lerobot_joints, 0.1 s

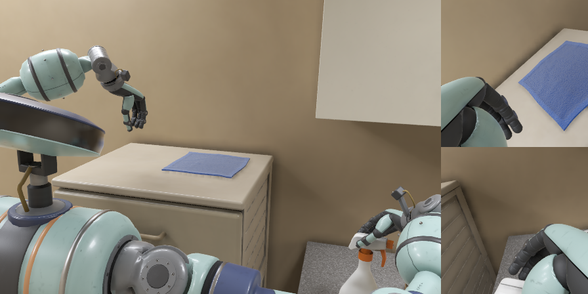R joints -38 85 55 80 126 -68 6, 477 -552 1168, 10 70 -71, 99 -14 0, 43, tips 15 18 124, 21 76 126, 4 76 125, -12 76 121. L joints 134 29 -98 82 99 -79 43, 578 98 1378, 4 -1 -100, -98 20 -4, 28, tips 15 -25 124, 21 -68 126, 4 -68 125, -12 -69 122. Torso joints 448. Camera -503 -471 1617, 93 27 -24, 28 -96 2
{"right_j1.pos": -38.3, "right_j2.pos": 84.6, "right_j3.pos": 54.8, "right_j4.pos": 79.7, "right_j5.pos": 125.7, "right_j6.pos": -68.4, "right_j7.pos": 5.9, "right_grip.pos": 44, "right_thumb_x.pos": 15.1, "right_thumb_y.pos": 18.1, "right_thumb_z.pos": 124.2, "right_index_x.pos": 20.9, "right_index_y.pos": 75.9, "right_index_z.pos": 125.6, "right_middle_x.pos": 3.9, "right_middle_y.pos": 75.8, "right_middle_z.pos": 125.5, "right_ring_x.pos": -12.4, "right_ring_y.pos": 76.1, "right_ring_z.pos": 121.4, "left_j1.pos": 134.2, "left_j2.pos": 28.9, "left_j3.pos": -97.6, "left_j4.pos": 82.2, "left_j5.pos": 99.4, "left_j6.pos": -79.0, "left_j7.pos": 43.2, "left_grip.pos": 29, "left_thumb_x.pos": 15.0, "left_thumb_y.pos": -25.2, "left_thumb_z.pos": 124.2, "left_index_x.pos": 20.9, "left_index_y.pos": -67.8, "left_index_z.pos": 125.6, "left_middle_x.pos": 4.2, "left_middle_y.pos": -68.1, "left_middle_z.pos": 125.0, "left_ring_x.pos": -12.3, "left_ring_y.pos": -68.8, "left_ring_z.pos": 121.6, "t1.pos": 448.5}

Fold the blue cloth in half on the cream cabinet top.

{"right_j1.pos": -36.6, "right_j2.pos": 85.9, "right_j3.pos": 55.7, "right_j4.pos": 77.3, "right_j5.pos": 125.6, "right_j6.pos": -71.2, "right_j7.pos": 6.4, "right_grip.pos": 44, "right_thumb_x.pos": 15.2, "right_thumb_y.pos": 17.6, "right_thumb_z.pos": 124.2, "right_index_x.pos": 20.9, "right_index_y.pos": 76.0, "right_index_z.pos": 125.6, "right_middle_x.pos": 4.1, "right_middle_y.pos": 76.2, "right_middle_z.pos": 125.5, "right_ring_x.pos": -12.4, "right_ring_y.pos": 76.2, "right_ring_z.pos": 121.4, "left_j1.pos": 134.2, "left_j2.pos": 29.0, "left_j3.pos": -97.6, "left_j4.pos": 82.2, "left_j5.pos": 99.4, "left_j6.pos": -79.0, "left_j7.pos": 43.1, "left_grip.pos": 29, "left_thumb_x.pos": 15.1, "left_thumb_y.pos": -24.8, "left_thumb_z.pos": 124.3, "left_index_x.pos": 20.9, "left_index_y.pos": -67.8, "left_index_z.pos": 125.7, "left_middle_x.pos": 4.2, "left_middle_y.pos": -68.2, "left_middle_z.pos": 125.0, "left_ring_x.pos": -12.4, "left_ring_y.pos": -68.5, "left_ring_z.pos": 121.6, "t1.pos": 448.5}
